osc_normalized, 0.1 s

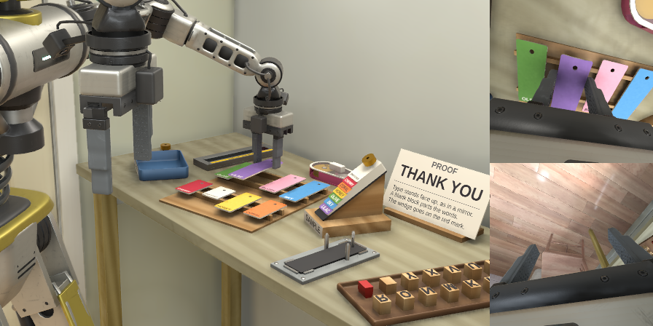R 351 -306 329, 0 0 -100, 0 100 0, 110. L 338 574 54, 0 0 -100, 90 -44 0, 45. Base. Camera 674 -1071 608, -22 92 -32, 97 23 1

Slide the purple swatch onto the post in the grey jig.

[0.000, 0.000, 0.000, 0.000, 0.000, 0.000, -1.00, 0.011, -0.023, 0.020, 0.000, 0.000, -0.007, 0.20, 0.000, 0.000, 0.000]
